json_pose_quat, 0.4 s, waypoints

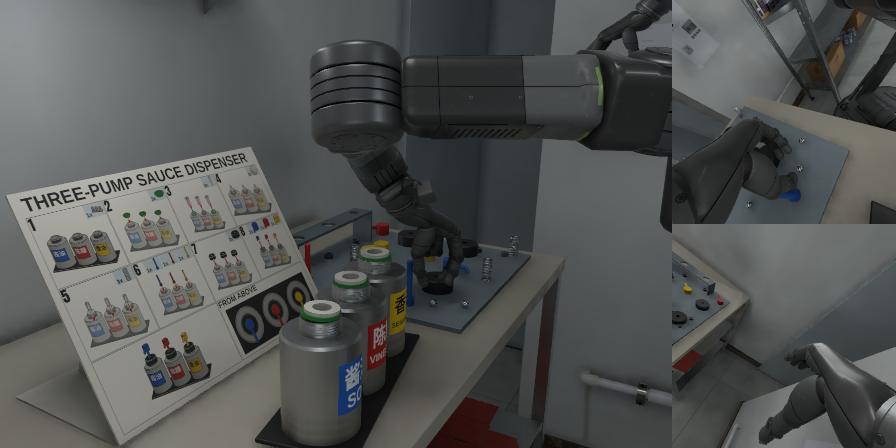R 631 -316 369, 0 0 -100, 83 56 0, 96, tips 15 -12 123, 21 106 124, 4 106 125, -13 107 122, -28 104 102. L 347 292 61, 0 0 -100, -10 100 0, 27, tips 15 -26 125, 24 -68 126, 6 -68 125, -10 -40 66, -21 -39 60. Base. Camera -482 796 421, 89 -36 -27, -37 -93 0
{"right": {"position": [0.631, -0.316, 0.369], "rotation": [0.001, 0.469, 0.883, 0.000], "gripper": 0.096, "thumb": [0.015, -0.012, 0.123], "index": [0.021, 0.106, 0.124], "middle": [0.004, 0.106, 0.125], "ring": [-0.013, 0.107, 0.122], "little": [-0.028, 0.104, 0.102]}, "left": {"position": [0.347, 0.292, 0.061], "rotation": [0.001, 0.049, -0.999, 0.000], "gripper": 0.027, "thumb": [0.015, -0.026, 0.125], "index": [0.024, -0.068, 0.126], "middle": [0.006, -0.068, 0.125], "ring": [-0.010, -0.040, 0.066], "little": [-0.021, -0.039, 0.060]}, "base": [0.000, 0.000, 0.000]}

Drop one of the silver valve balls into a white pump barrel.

{"right": {"position": [0.630, -0.316, 0.369], "rotation": [0.002, 0.469, 0.883, 0.000]}, "left": {"position": [0.343, 0.294, 0.022], "rotation": [0.000, 0.048, -0.999, -0.004], "middle": [0.006, -0.067, 0.126]}}
